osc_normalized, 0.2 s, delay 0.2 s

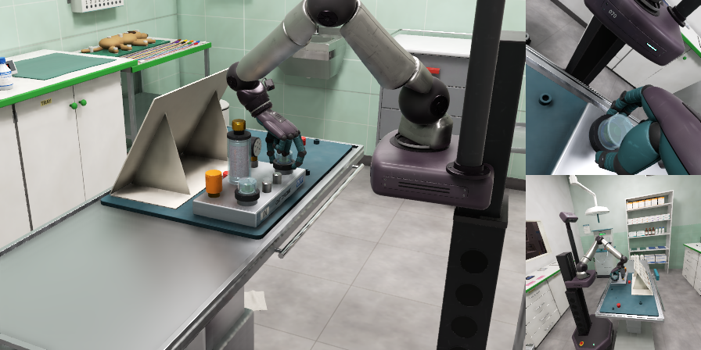R 385 51 82, 1 -1 -100, -99 11 -1, 48, tips 15 16 124, 24 78 125, 6 79 125, -10 43 56, -22 41 51. Base. Camera -77 1448 635, 32 -87 -37, -94 -35 0

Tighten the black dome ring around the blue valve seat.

[0.002, -0.002, 0.000, 0.000, 0.001, 0.528, -0.35, -0.004, -0.059, -0.006, 0.001, 0.046, 0.001, 0.000, 0.051, 0.001, 0.003, -0.008, 0.013, -0.002, -0.006, 0.013, 0.000, 0.000, 0.000]
